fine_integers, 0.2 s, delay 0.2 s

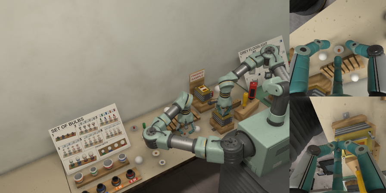R 410 -54 160, 0 0 -100, 70 -71 0, 0, tips 0 -6 146, 7 4 146, -8 5 146. L 429 202 148, 0 0 -100, 0 100 0, 38, tips 0 27 147, 23 -14 147, -24 -13 147. Base. Camera -520 794 1344, 72 -28 -63, -44 -89 -12
40951,-5370,16026,29064,11885,-12,0,0,-607,14599,678,402,14578,-757,466,14594,42948,20161,14849,-49,-31390,32,3806,0,2718,14652,2325,-1350,14673,-2354,-1328,14686,0,0,0

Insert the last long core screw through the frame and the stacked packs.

41000,-5389,15249,29066,11885,-3,0,0,-138,14354,-208,20,14052,43,-33,14094,42957,20153,14845,-49,-31389,25,3805,0,2695,14644,2312,-1352,14678,-2340,-1329,14691,2,6,4
